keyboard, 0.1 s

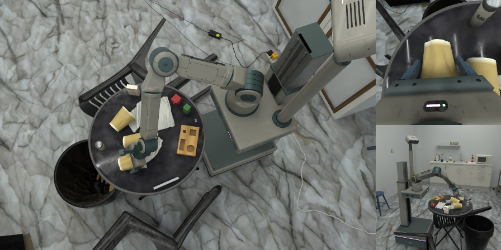R -268 1313 250, -49 86 -16, -32 0 95, 92. Base. Camera 2058, 1 95 32, 100 -1 0

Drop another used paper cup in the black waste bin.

> d1 x3
